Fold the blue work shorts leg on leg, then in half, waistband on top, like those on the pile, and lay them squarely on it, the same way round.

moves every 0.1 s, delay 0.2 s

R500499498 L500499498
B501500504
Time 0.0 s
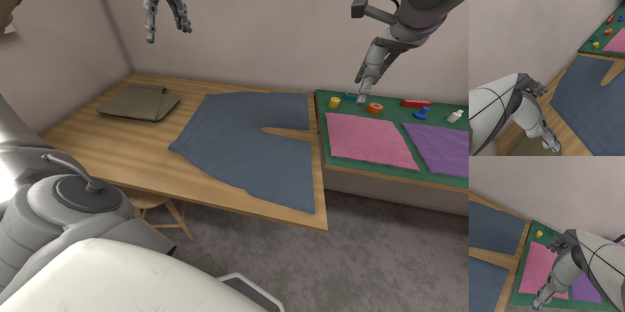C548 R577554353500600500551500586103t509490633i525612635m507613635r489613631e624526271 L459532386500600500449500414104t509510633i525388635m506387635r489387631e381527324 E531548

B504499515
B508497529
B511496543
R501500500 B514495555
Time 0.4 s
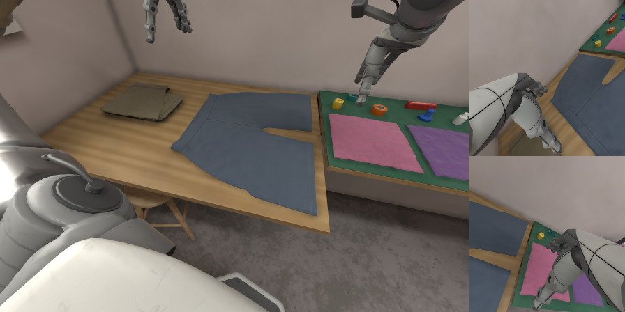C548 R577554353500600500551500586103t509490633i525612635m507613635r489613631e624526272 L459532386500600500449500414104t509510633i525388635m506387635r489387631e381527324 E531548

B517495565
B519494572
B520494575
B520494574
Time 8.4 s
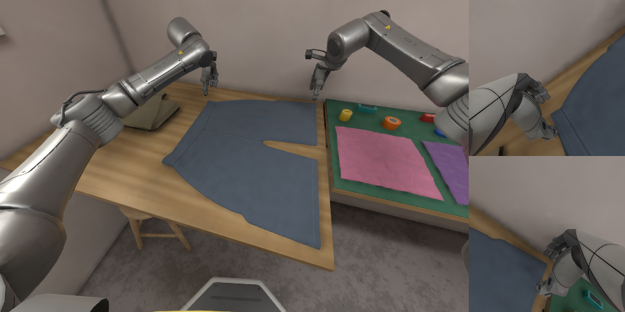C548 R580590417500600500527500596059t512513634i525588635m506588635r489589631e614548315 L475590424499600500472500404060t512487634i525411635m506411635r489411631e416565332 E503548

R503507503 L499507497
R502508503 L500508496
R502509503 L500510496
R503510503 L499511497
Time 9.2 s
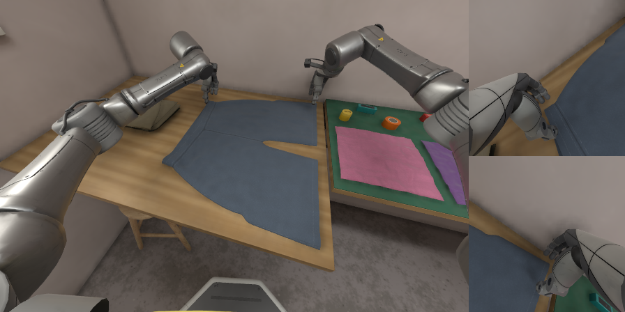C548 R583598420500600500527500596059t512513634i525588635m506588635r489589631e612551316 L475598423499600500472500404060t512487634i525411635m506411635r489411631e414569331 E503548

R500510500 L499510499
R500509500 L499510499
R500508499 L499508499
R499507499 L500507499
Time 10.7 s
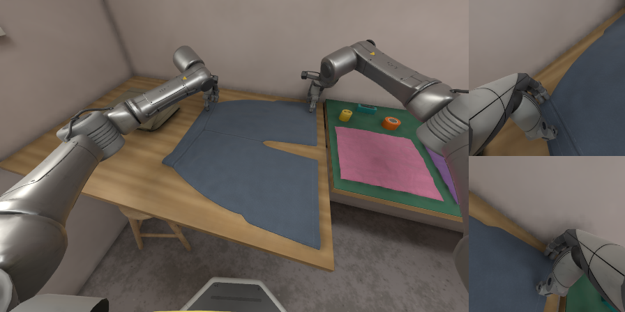C548 R583607421500600500527500596059t512513634i525588635m506588635r489589631e612556316 L475607423499600500472500404060t512487634i525411635m506411635r489411631e414574330 E503548

R499502499 L499502498
hold
hold
hold
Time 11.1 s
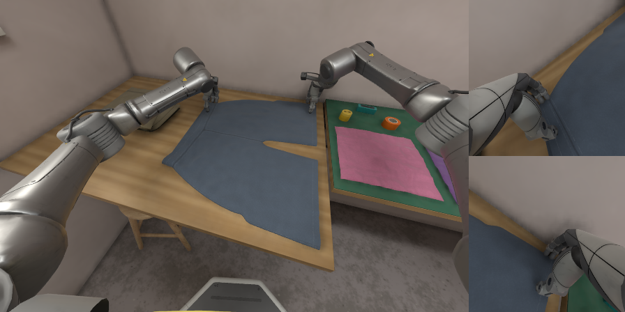C548 R583608421500600500527500596059t512513634i525588635m506588635r489589631e612556316 L475608423499600500472500404060t512487634i525411635m506411635r489411631e414575329 E503548

R500499498 L500500499
R500501498 L500501499
R500502499 L500502499
L499502499
R499500499
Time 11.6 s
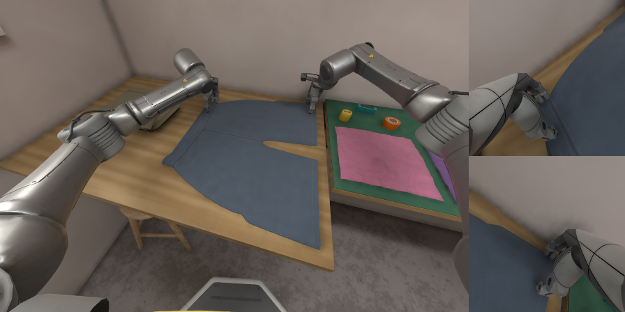C548 R583609421500600500527500596059t512513634i525588635m506588635r489589631e612557316 L475609423499600500472500404060t512487634i525411635m506412635r489411631e414575329 E503548

hold
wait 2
R499500497t501504500i500497500m500497500r500497500 L499501497t501496500i500503500m500503500r500503500
R498501496t501505500i500495500m500495500r500495500 L499502496t501495500i500505500m500505500r500505500
R499501495t501505500i500495500r500495500 L498502495t501495500r500505500
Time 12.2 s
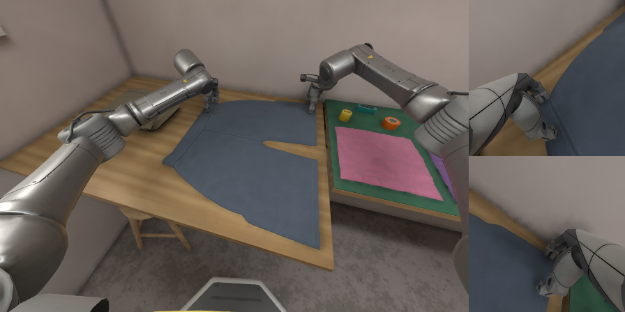C548 R583609421500600500527500596058t513514634i525588635m506588635r489589631e612557316 L475609423499600500472500404059t513486634i525412635m506412635r489411631e414575329 E503548

R499501495t501504500i500495500m500495500r500495500 L498502495t501496500i500505500m500505500r500505500
R499501496t501504500i500495500m500495500r500495500 L498502496t501496500i500505500m500505500r500505500
R499501496t501503500i500495500m500495500r500495500 L499502496t501496500i500505500r500505500
R499501496t501504500i500495500m500495500r500495500 L499502496i500505500m500504500r500505500
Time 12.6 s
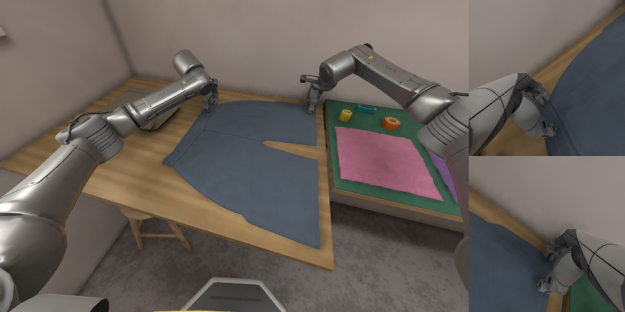C548 R582609419500600500527500596046t513519634i525581635m506582635r489582631e613557315 L475609421500600501472500404047t513481634i525418635m506418635r489418631e413576329 E503548

R500501496i500495500m500495500r500495500 L498502496t501497500i500505500m500504500r500505500
R500501496t501503500i500495500m500495500r500495500 L498502496t500497500i500505500m500504500r500505500
R499501496t501503500i500495500m500495500r500495500 L498502495t500497500i500505500m500504500r500505500
R499501496t500503500i500495500m500495500r500495500 L499502495t500497501i500505500m500504501r500505500
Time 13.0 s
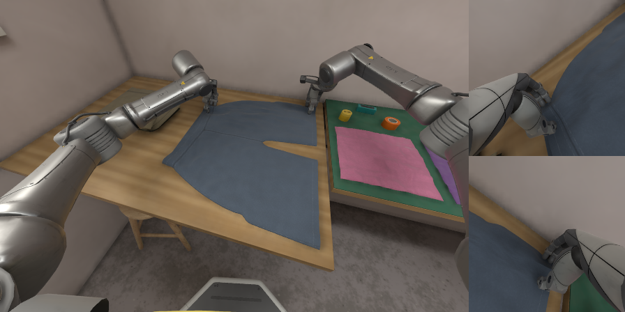C548 R582609418500600500527500596035t514524634i525576636m506575635r489575631e614557315 L474609420500600501472500404039t514477634i525422635m506423635r489425631e412576328 E503548

R499501495t500503500i500494500m500495500r500495500 L499502495t500497501i500506500m500504501r500505500
R499501495t500503500i500494500m500495500r500495500e500506499 L498502496t500497500i500506500m500505500r500505500
R499501496t500503500i500494499m500495500r500495500 L498502496t501495500i500506500m500506500r500505500
R499501496t500503500i500494499m500495500r500495500 L498502496i500507500m500505500r500505500
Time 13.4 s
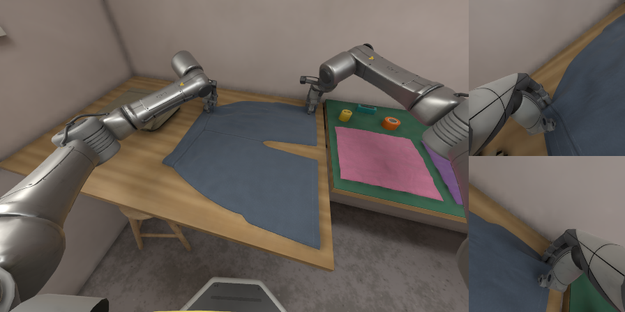C548 R582609417500600500527500596026t515527634i525570636m507570635r489569631e615557314 L474609419500600501472501404030t515473634i525427636m506427636r489430631e411577328 E503548

R499501496t500503501i500495500m500495500r500495500 L498502495t501496500i500507499m500505500r500505500
R499501496t500503500m500496500r500495500 L498502495t501496500i500507499m500505500r500505500
R499501496t501504500i500496500m500495500r500495500 L498502496t501496500i500507499m500505500r500505500
R500501496t501504500i500495500m500495500r500494500 L498502497t501496500m500505500r500506500
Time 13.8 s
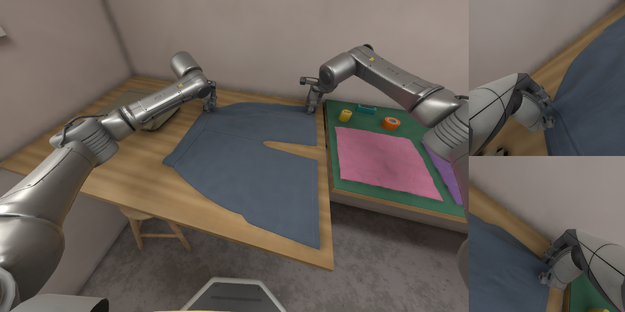C548 R581609416500600500527500596014t516532634i525563636m507563635r489562632e615558313 L474609418500600501472500404016t516467634i525435636m507435635r489438632e409577327 E503548

R500501497i500495500m500495500r500494500 L499502497t501496500i500505500m500505500r500506500
Rt501505501i500494500m500494500r500494500 Lt501496500i500505500m500505500r500506500
Rt501504500i500493499m500494499r500494500 Lt501495500i500505500m500505500r500506500
Rt500502499i500492498m500498499 Lt501495500i499506500m500506500
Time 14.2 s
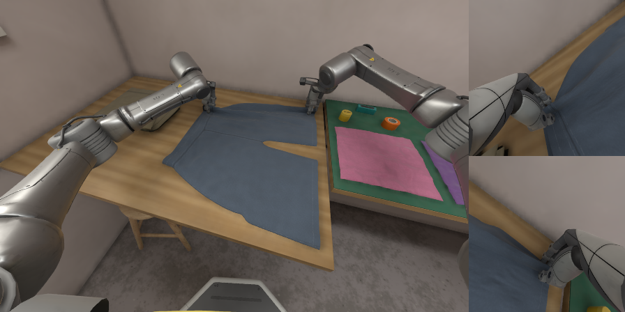C548 R581609415500600500527500596010t516533635i525560636m507560636r489556632e616558313 L474609417500600501472500404008t516464634i525440636m507440636r489444632e409577327 E503548

Rt502514496i498492497m499495497 Lt501493500i499507499m500506500
Rt504532489i496485493m499490495 Lt501496499m500502499
Rt506546478i494477488m499486493 Lt503478493i497513495m499508496
Rt506544476i494477488m499486493 Lt505461483i494521490m499513493
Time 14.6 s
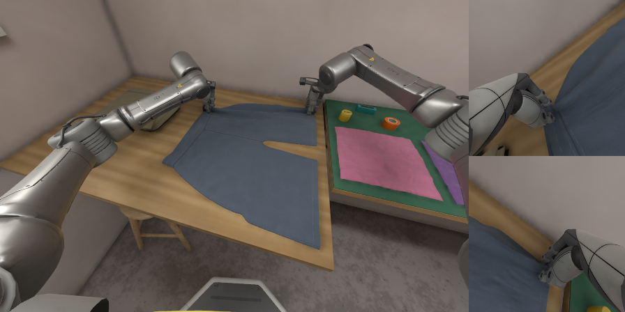C548 R581609415500600500527500596004t516535635i525554635m507557635r489551632e616558313 L474609417500600501472501404005t516464636i526444636m507443637r489448632e409577327 E503548

Rt506544476 Lt507450473i492527486m498517491
Rt506544476i494476487 Lt507451473i492526486
Rt506545475i494475487m497485493 Lt507451473
Rt506545475 Lt507452473m496517491
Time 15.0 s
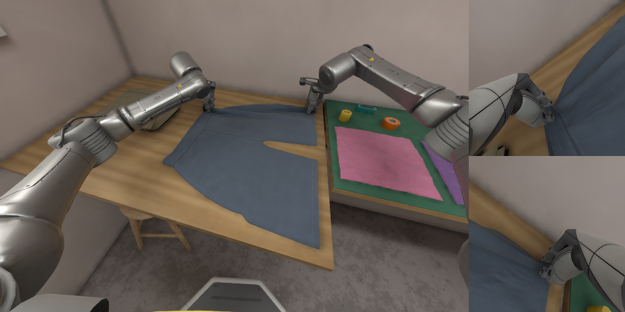C548 R581609415500600500527500596000t517539634i525553635m509556635r489551632e616558313 L474609417500600501472500404001t516462635i526446636m509444636r489448632e409577327 E503548

R501500499t506545475m499485492 Lt507451473i492527485
R501496499t506545475i493474486 L499501498t507452473
R501492499t506545475 L499498498t507452473
R500486498501500500500t506544475m501486493 L499494498500500499500t507452473i492528485
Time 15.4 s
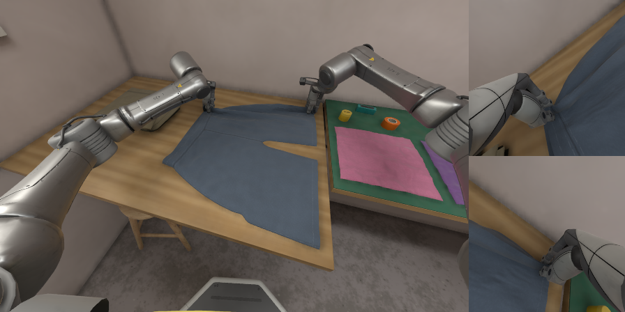C548 R581609415500600500527500596000t517540634i525554636m504554635r489550632e616557313 L474608417500600500472500404001t517461635i526445636m508444636r489448632e409577327 E503548

R499481497t506544475 L499491498501500499500t507452473
R498478496501500500500t506544475m500486492 L499488497t507452473
R498478495501500500500t506545475 L499487497501500500500t507452473
R498478495502500499500t506545475m499485492 L499488496501500500500t507452473
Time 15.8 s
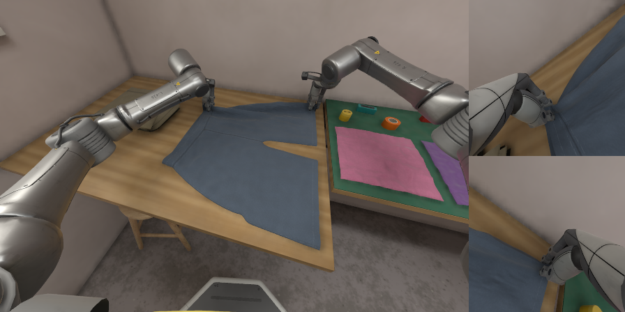C548 R581603414500600501527499596000t517540634i525554636m506554636r489551632e617555312 L474606416500600501472501404001t517461635i526445636m507444637r489448632e408577327 E503548

R498479494t506545475 L499488496t507452473
R497481492t506545475 L499489496501500500500t507452473
R497483492t506545474 L499490496t507452473
R498486493501500500500t506545474 L499492496501500500500t507452473
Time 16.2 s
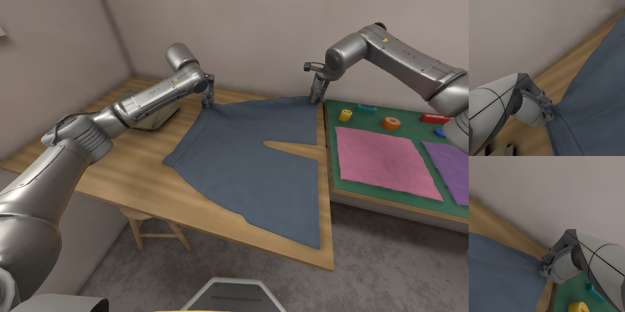C548 R580594412501600503527497596000t517541634i526554636m506554636r489551632e619550311 L473601415500600502472503404001t517461635i526445636m507444637r489448632e407575327 E503548

R498490495t506545474 L499494497t507452473
R499495497t506545474 Lt507452473
Rt506545474 L500498499t507452473
Rt506545474 Lt507452473
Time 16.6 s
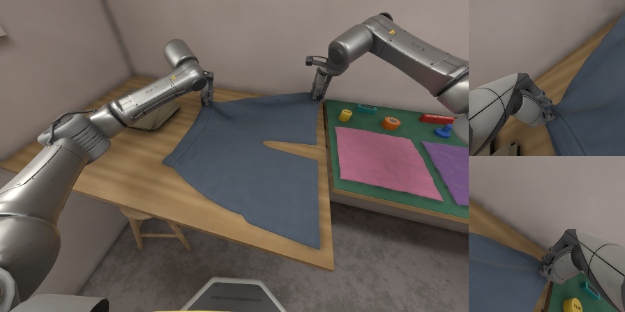C548 R579590410501600504527496596000t517541634i526554636m506554636r489551632e620548310 L473599414500600503472503404001t517461635i526445636m507444637r489448632e406574327 E503548

Rt506545474 Lt507452473
Rt506545474 Lt507452473
Rt506545474 Lt507452473
R499497498t506545474 Lt507452473
R499493496t506545474 L499498498501500499500t507452473
R498487494t506545474 L499497497t507452473
R497482491501500500500t506545474 L499496496t507452473
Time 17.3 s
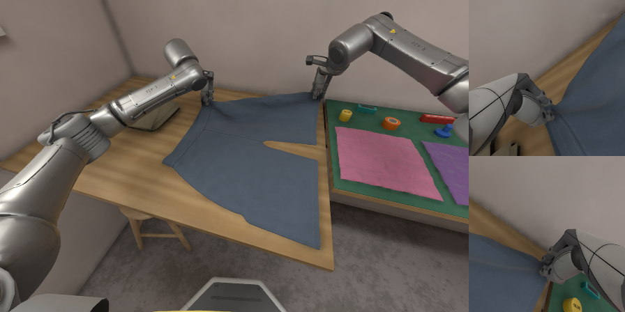C548 R579590410501600504527496596000t517541634i526554636m506554636r489551632e620548310 L473599414501600503472503404001t517461635i526445636m507444637r489448632e406574327 E503548

R497479489502500499500t506545474 L498495496501500500500t507452473
R496477488t506545474 L498494496502500499500t507452473
R495476486501500500500t506545474 L498494495502500499500t507452473
R494475483502500500500t506545474 L498494494502500499500t507452473
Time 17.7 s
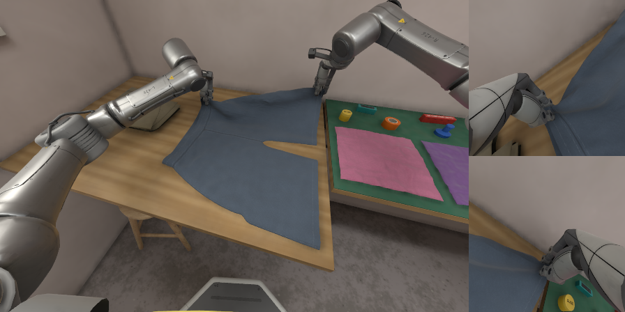C548 R578583406502600506527494596000t517541634i526554636m506554636r489551632e622545309 L473597413501600505472505404001t517461635i526445636m507444637r489448632e405574326 E503548

R494475481502500499500t506545474 L499494494502500500500t507452473
R493476480502500499500t506545474 L499494494503500500500t507452473
R493478479502500499500t506545474 L498494494503500499500t507453473
R493480477502500499500t506545474 L498494494502500499500t507453473
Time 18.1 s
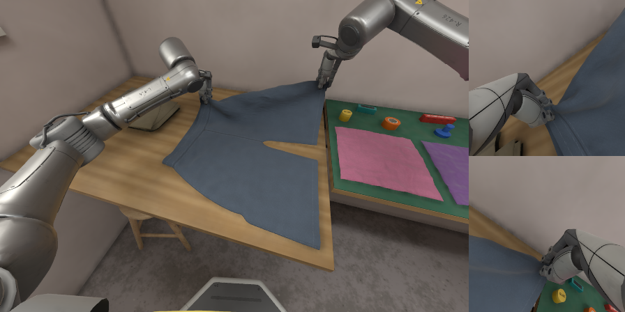C548 R575572399502600509527491596000t517541634i526554636m506554636r489551632e625538305 L473595411502600509472509404001t517461635i526445636m507444637r489448632e402575325 E503548

R493481476502500500500t506545474 L498493495502500499500t507453473
R493483476502500500500t506545474e504496495 L499493495502500499500t507453473
R493486478t506545474 L499494495502500500500t507453473
R493489480501500499500t506545474 L499495495502500500500t507453473
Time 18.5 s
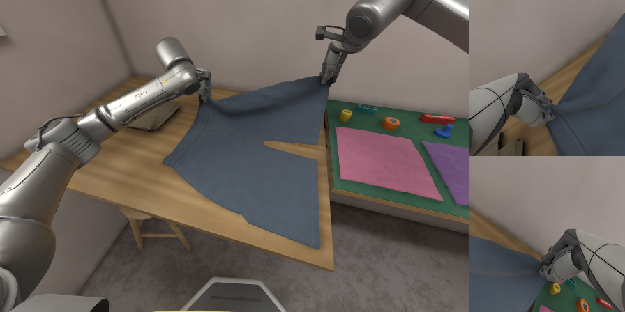C548 R573564389503599513527487595000t517541634i526554636m506554636r489551632e628535301 L472592409504599512473513405001t517461635i526445636m507444637r489448632e400575324 E503548

R494490482501500499500t506545474 L499496496t507453473
R495491484501500500500t506545474 L499496497501500499500t507453473
R496494488501500500500t506545474 L499497497t507453473
R498497493t506545474 Lt507453473e498499499
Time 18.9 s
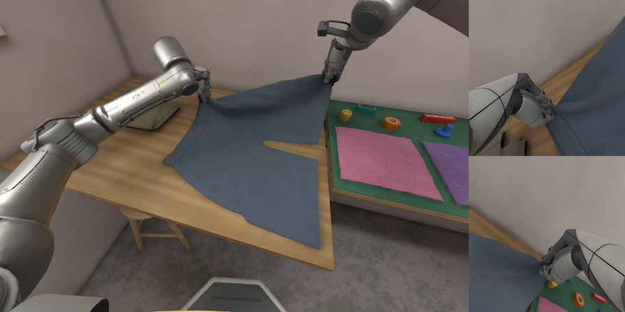C548 R570560382504599515528485595000t517541634i526554636m506554636r489551632e630532299 L472591408504599515473515405001t517461635i526445636m507444637r489448632e399575323 E503548

Rt506545474 Lt507453473
Rt506545474 Lt507453473
Rt506545474 Lt507453473
Rt506545474 Lt507453473
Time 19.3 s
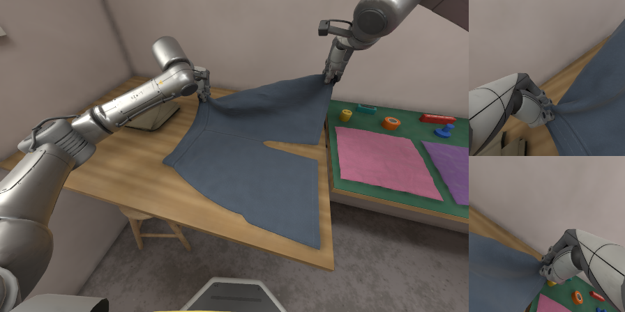C548 R570560381504599515527484595000t517541634i526554636m506554636r489551632e630532298 L472591408504599515473515405001t517461635i526445636m507444637r489448632e398575323 E503548

Rt506545474 Lt507453473 B497501500
Rt506545474 Lt507453473 B487503500
Rt506545474 Lt507453473 B473506500
Rt506545474 Lt507453473 B459510500
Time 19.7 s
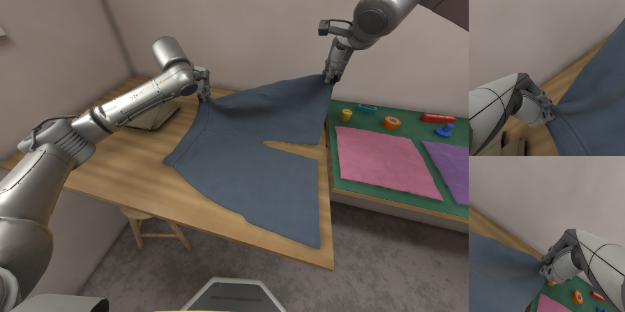C548 R570560380504599515527485595000t517541634i526554636m506554636r489551632e630532297 L472591407504599514473515405001t517461635i526445636m507444637r489448632e398575321 E503548

Rt506545474 Lt507453473 B449512501
Rt506545474 Lt507453473 B442514501
Rt506545474 Lt507453473 B440514500
Rt506545474 Lt507453473 B442514500
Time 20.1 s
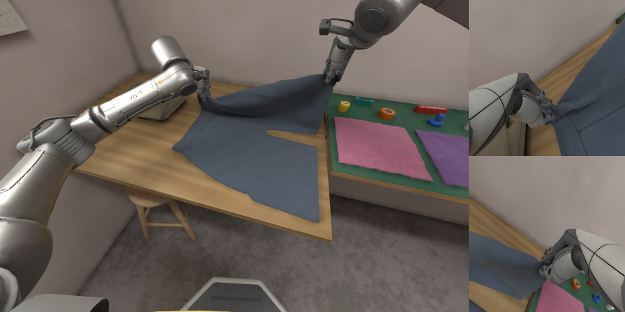C548 R570559380504599515527484595000t517541634i526554636m506554636r489551632e630532298 L472590407504599515473516405001t517461635i526444636m507444637r489448632e398575322 E503548

Rt506545474 Lt507453473 B447512500
Rt506545474 Lt507453473 B455511500
Rt506545474 Lt507453473 B467508500
Rt506545474 L500500501t507453473 B481505500
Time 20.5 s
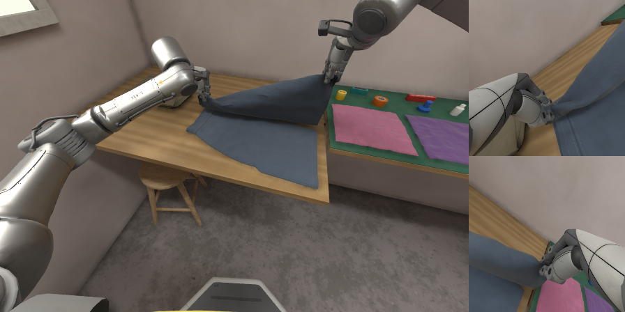C548 R570559381504599515527484595000t517541634i526554636m506554636r489551632e630532299 L472590408505599515473516405001t517461635i526444636m507444637r489448632e398575324 E503548

Rt506545474 Lt507453473
Rt506545474 Lt507453473
Rt506545474 Lt507453473
Rt506545474 Lt507453473
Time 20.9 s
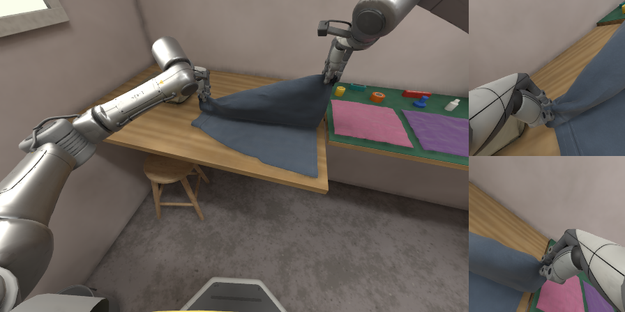C548 R570560382504599515527484595000t517541634i526554636m506554636r489551632e630532299 L472591409505599515473515405001t517461635i526445636m507444637r489448632e398575323 E503548

Rt506545474 Lt507453473
Rt506545474 Lt507453473
Rt506545474 Lt507453473
Rt506545474 Lt507453473
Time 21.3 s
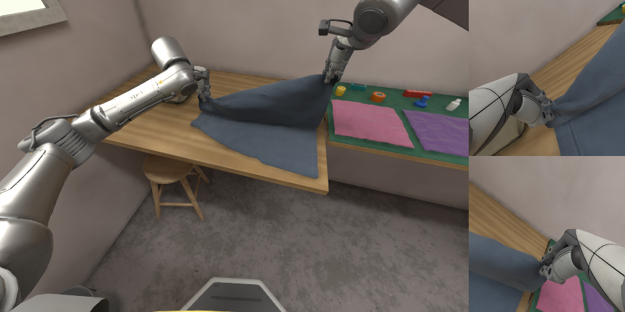C548 R570559381504599515527484595000t517541634i526554636m506554636r489551632e630532299 L472590408504599515473516405001t517461635i526445636m507444637r489448632e398575323 E503548

Rt506545474 Lt507453473
Rt506545474 Lt507453473
Rt506545474 Lt507453473
Rt506545474 Lt507453473
Rt506545474 Lt507453473
Rt506545474 Lt507453473
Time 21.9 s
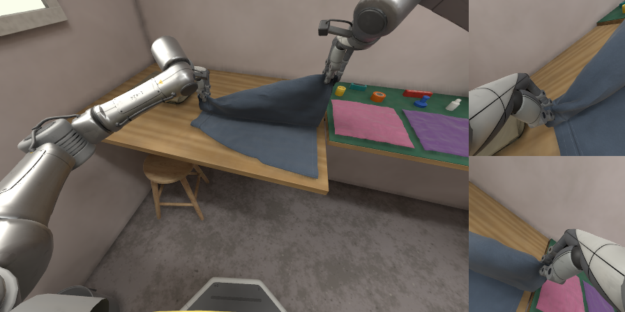C548 R570560381504599515527484595000t517541634i526554636m506554636r489551632e630532298 L472590408504599515473515405001t517461635i526445636m507444637r489448632e398575323 E503548

Rt506545474 Lt507453473
R500496501t506545474 L500497501t507453473
R501494503t506545474 L501494504501500500500t507453473
R502491506501500500500t506545474 L502491507t507453473
R503489508t506545474 L502489510502500500500t507453473
R503488510501500499500t506545474 L503487512502500499500t507453473
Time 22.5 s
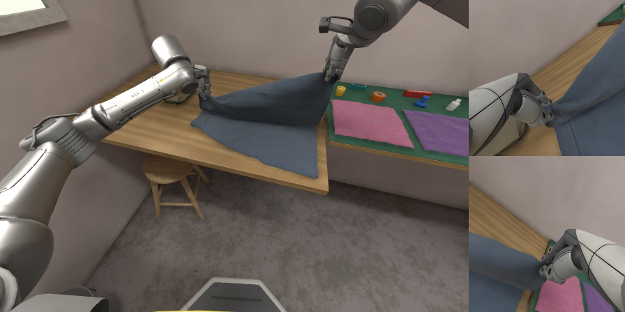C548 R570558382504599515527484595000t517541634i526554636m506554636r489551632e630532299 L472589409504599515473516405001t517461635i526444636m507444637r489448632e399574323 E503548

R503488512502500499500t506545474 L503487513502500499500t507453473
R503488514t506545474 L503487515502500499500t507453473
R504489515502500500500t506545474 L504487517503500500500t507453473
R505490516t506545474 L504488517503500500500t507453473
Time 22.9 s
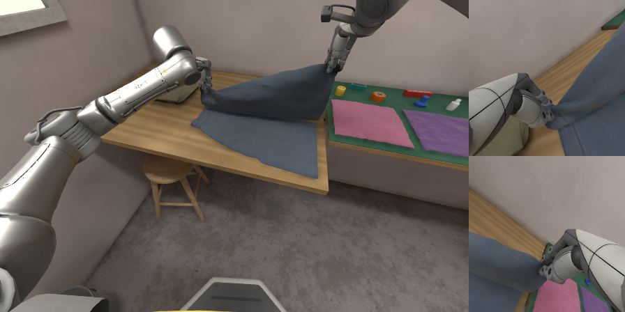C548 R572554387505598517527482595000t517541634i526554636m506554636r489551632e628530300 L474584415505598517473518406000t517461635i526444636m507444637r489448632e402572326 E503548

R506492516502500500500t506545474 L505488517503500499500t507453473
R505493516t506545474 L504489517503500499500t507453473
R505494516502500499500t506545474 L503490517503500499500t507453473
R504494516t506545474 L503492515503500499500t507453473
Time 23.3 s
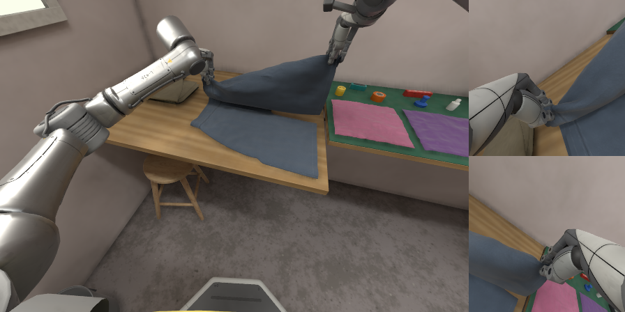C548 R574550395505598518527481594000t517541634i526554636m506554636r489551632e625529303 L476579424506598521473522406000t517461635i526444636m507443637r489448632e408568329 E503548

R504496514t506545474 L503494513t507453473
R503497511t506545474 L503495511502499500500t507453473
R503498508t506545474 L502496508502500500500t507453473
R501498504t506545474 L500497504t507453473
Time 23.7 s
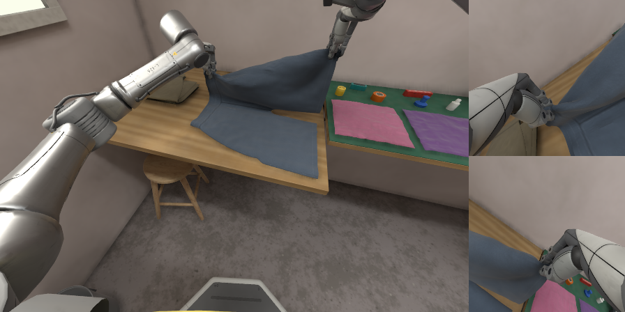C548 R576549402506598519527480594000t517541634i526554636m506554636r489551632e622529305 L478577430507597524473525407000t517461635i526444636m507443637r489448632e413566331 E503548

Rt506545474 Lt507453473
Rt506545474 Lt507453473
Rt506545474 Lt507453473
R500499499t506545474 Lt507453473
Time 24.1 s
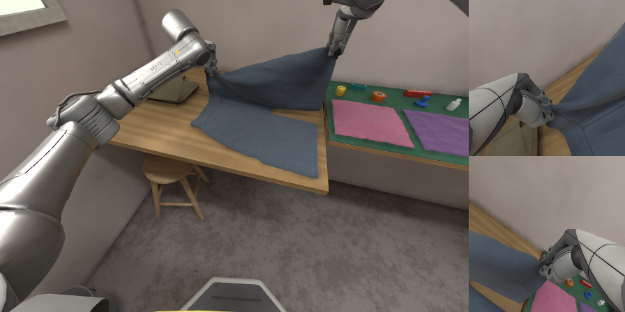C548 R576549403506598520527480594000t517541634i526554636m506554636r489551632e622529306 L478576432507597525473526407000t517461635i526444636m507443637r489448632e414565331 E503548

Rt506545474 Lt507453473
Rt506545474 Lt507453473
Rt506545474 Lt507453473
Rt506545474 Lt507453473
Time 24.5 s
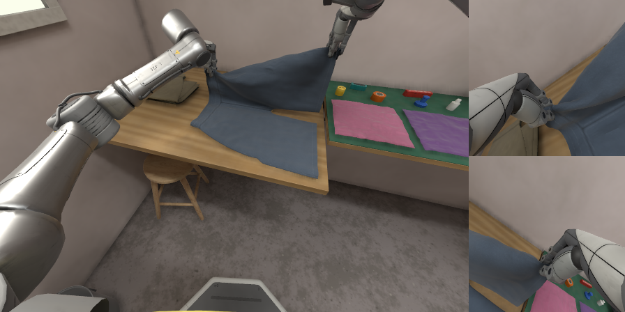C548 R576549403506598520527479594000t517541634i526554636m506554636r489551632e622529306 L478576432507597525473526407000t517461635i526444636m507443637r489448632e414565331 E503548

Rt506545474 Lt507453473
Rt506545474 Lt507453473
R500499498t506545474 Lt507453473
R499501496501500500500t506545474 L499500498501500500500t507453473
